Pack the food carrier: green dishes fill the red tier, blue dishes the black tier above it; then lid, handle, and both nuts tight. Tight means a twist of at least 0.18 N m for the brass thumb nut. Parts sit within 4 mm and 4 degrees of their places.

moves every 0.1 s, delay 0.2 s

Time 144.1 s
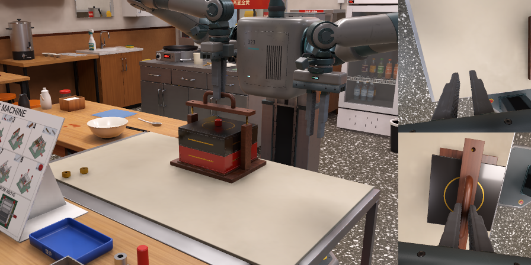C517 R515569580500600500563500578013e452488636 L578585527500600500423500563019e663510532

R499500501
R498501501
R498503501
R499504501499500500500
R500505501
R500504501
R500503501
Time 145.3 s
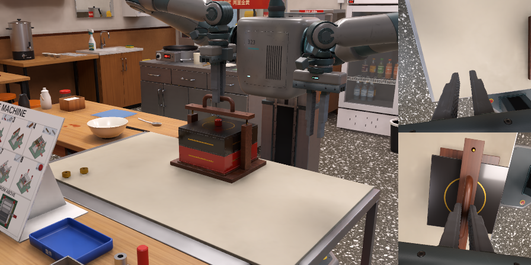C517 R514572579500600499563501578013e452490636 L578585527500600500423500563019e663510532

R500513502
R500512502
R500507502
R500503502
hold
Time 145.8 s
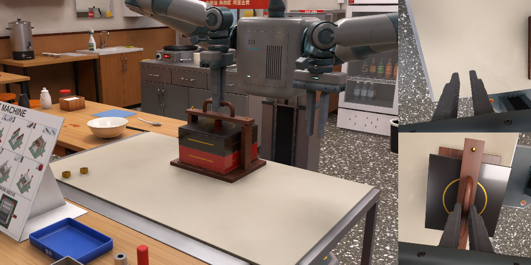C517 R514577580500600499563501578013e451492635 L578585527500600500423500563019e663510532

hold
R500499501500500500523
hold
hold
R500498502
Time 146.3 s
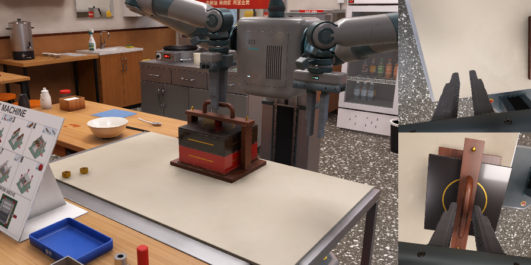C517 R514577580500600500563501578036e451492634 L578585527500600500423500563019e663510532

R500493502
R499486502
R498473501
R493461500500499500500
R482456498500496500500
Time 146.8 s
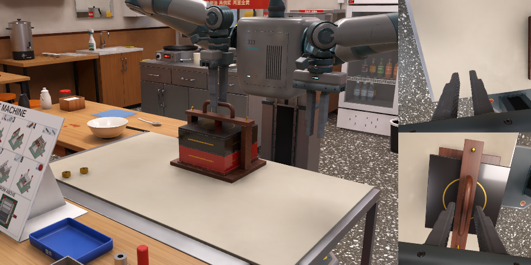C517 R514573580500600500563501578036e451490635 L578585527500600500423500563019e663510532

R468462497500493500500e489490520
R454480495500491500500
R445500493500489500500
R440519492500488500500
R438532491500487500500
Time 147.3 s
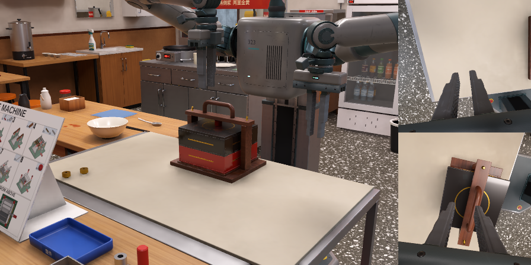C517 R500561578500600500555500584036e446488644 L578585527500600500423500563019e662511532

R437538491500487501500
R436540491499487501500
R436541491499487501500e481532511
R436541492499487500500
R436541491500487501500
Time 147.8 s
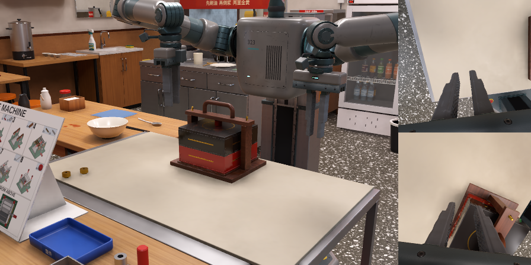C517 R473576573500600500537500593036e435503650 L578585527500600500423500563019e663511533

R436541491500487501500
R437541491499487501500
R436540491499487501500
R436540491499487501500
R436540491499487501500
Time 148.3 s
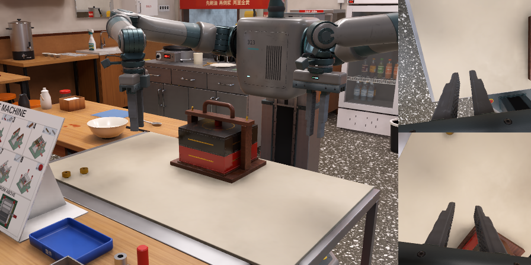C517 R448593569501600500520500598036e430514652 L578585527500600500423500563019e663511533

R437540491499487501500
R438539491499488501500
R444535491499489501500
R452530493499490501500
R465522495499492501500
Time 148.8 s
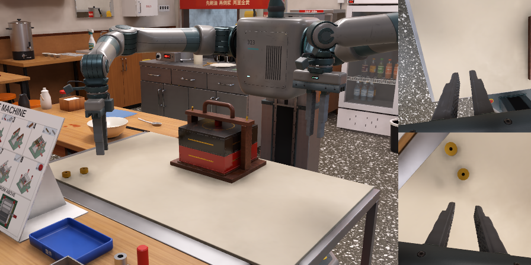C517 R418612565501600500499500600036e430531649 L578585527500600500423500563019e663511533

R477514497
R488506498499497501500
R495502499
R499500500
hold
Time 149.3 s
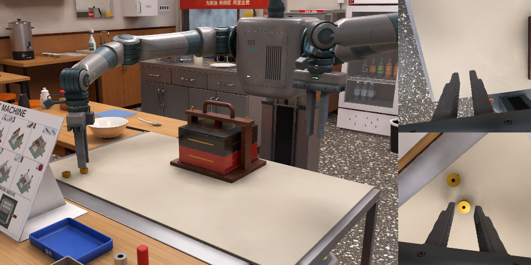C517 R407619564501600500491500600036e433537644 L578585527500600500423500563019e663511533

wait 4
R501498501
hold
hold
hold
R500503502500499500500
R500508502
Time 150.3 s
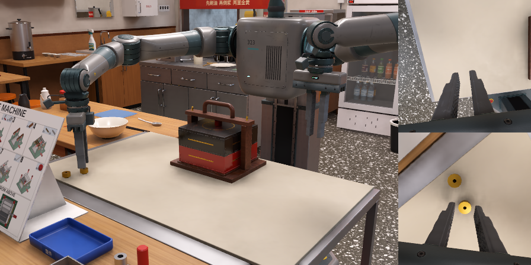C517 R407618563500600500491500600036e433537644 L578585527500600500423500563019e663511533

R500515502
R500518501500499501500
R501514501
R501507501
hold
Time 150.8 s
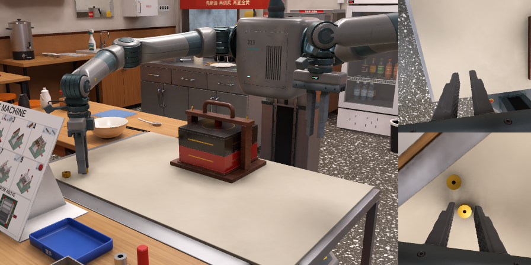C517 R407624563500600500490500599036e434540643 L578585527500600500423500563019e663511533

hold
R500499502500500500464
R500500502
hold
R501498501
R501491501
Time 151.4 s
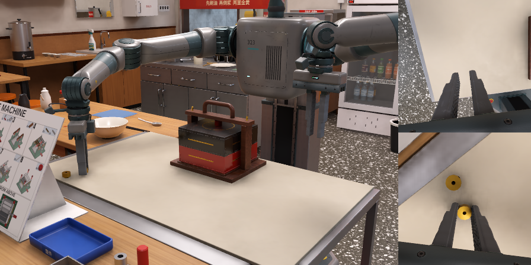C517 R407625563499600500490500599024e434540643 L578585527500600500423500563019e663511533

R502481501
R504468502
R507461502
R506469503500500499500
R504483502
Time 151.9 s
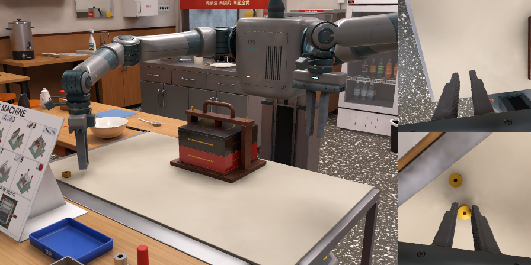C517 R408618563499600500490500599025e433537644 L578585527500600500423500563019e663511533

hold
hold
hold
R510493502
R521487502e499489501
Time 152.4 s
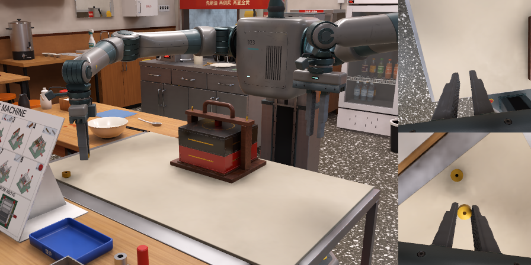C517 R409612563500600500490500599025e433533645 L578585527500600500423500563019e663511533

R537479502
R550473502
R561468502
R566465502
R569464502
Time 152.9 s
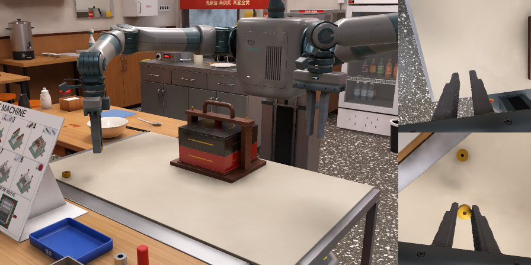C517 R425604563499600500490500599025e431525648 L578585527500600500423500563019e663511533

R570463502
R570463502
R570463502e515474485
R570463502
R570463502
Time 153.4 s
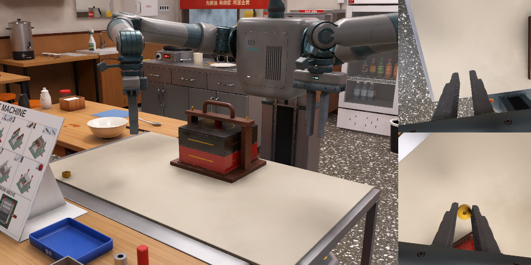C517 R455589563499600499490501599025e434514646 L578585527500600500423500563019e663511533

R570464502
R569463502
R569463502
R569463503e532473476
R569463502e535472476
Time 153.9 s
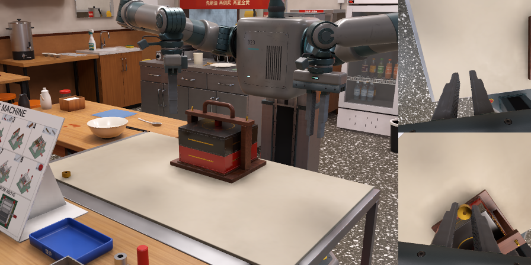C517 R485573563499600500490500599025e444503637 L578585527500600500423500563019e663511533

R570464502
R569465502
R567468503
R564480503
R559497503
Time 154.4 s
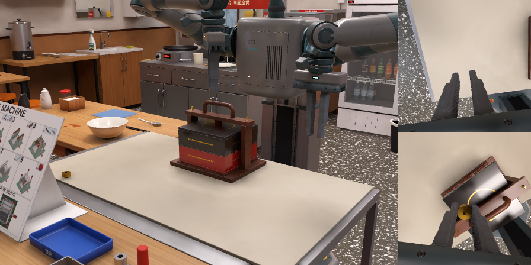C517 R512559563500600500490500599025e456493629 L578585527500600500423500563019e663511533

R547517502
R534530502e520511481
R519531501
R508524501
R502514502
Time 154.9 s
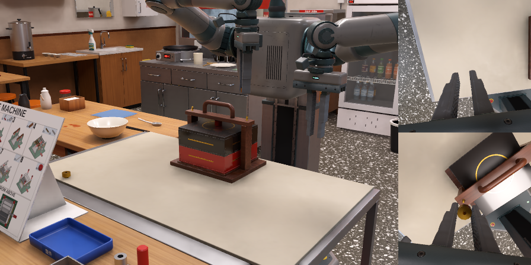C517 R534563563499600500490500599025e470490620 L578585527500600500423500563019e662510532

hold
hold
hold
R500509501
R500520501
R500528501
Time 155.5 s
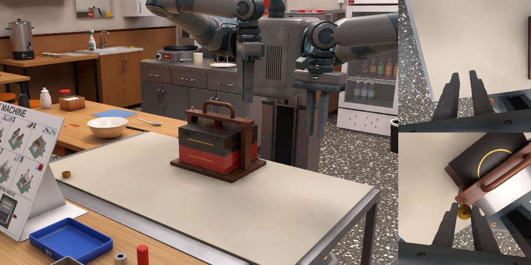C517 R535568563500600500490500599025e471493618 L578585527500600500423500563019e662511532

R500527501
R500520501
R500512502
R500508502
R499507502
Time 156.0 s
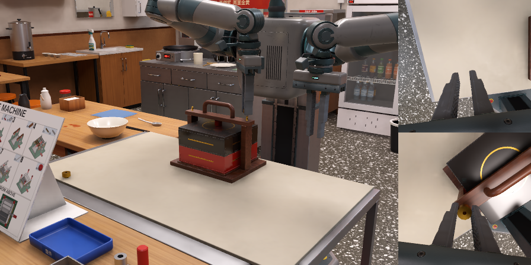C517 R535579562500600500490500599025e470499616 L578585527500600500423500563019e662511532

R500508501
R500506501
hold
hold
hold
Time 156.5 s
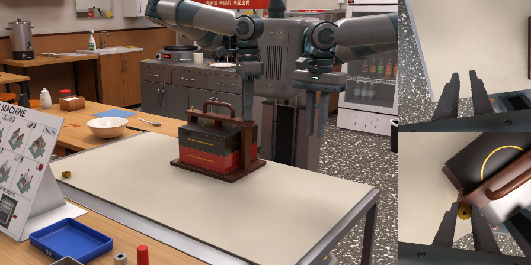C517 R535582562500600500490500599025e470501616 L578585527500600500423500563019e662511532

R500501501500500500514 L500499501500500500517
R500500501500500500511
hold
R500497502
R500492502
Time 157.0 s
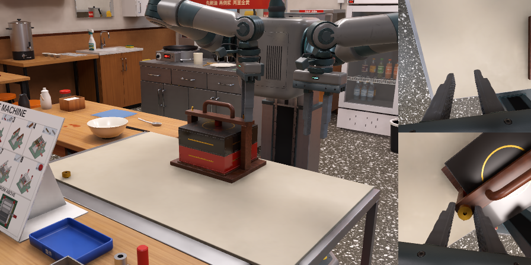C517 R535582562500600500490500599036e470501615 L578585527500600500423500563036e663511533

R499485502 L499498502
R495472501 L496497505500496500500
R488461501 L490495509500492500500
R472461500500498501500 L481491517500483500500
R457470500500496502500e481488519 L471486525500476500500e470479492
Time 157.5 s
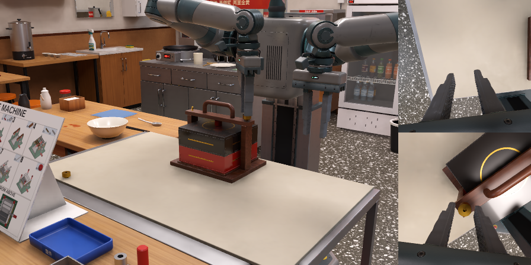C517 R534576562500600500490500599036e470499616 L577585528500600500421500562036e662510532

R442490499500495502500e472499520 L460481533500466500500e458470492
R434508498499494502500 L452478539500460500500e447464493
R429522498499494502500 L448476543500455500500e441462495
R427528497499494503500 L446476544500453500500e437461499
R427529497499494503500 L448478544500453500500e436461504
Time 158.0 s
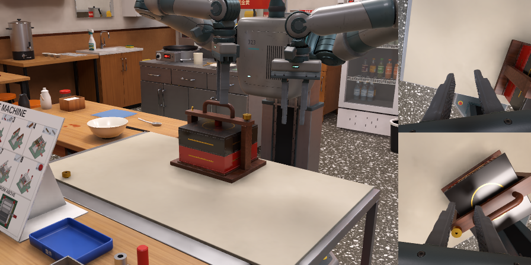C517 R513569561498600499483500599036e460495625 L562578540500600500402500522036e648500530

R427530498499493504500 L451483543500455500500e437465507
R427530498499493504500 L456495538500460501500e442474507
R426530498499494503500 L462506532501467501500e449483506
R426530497499494503500 L473513523501476501500e461492504
R426530496499494503500 L483512516501484501500e473498502
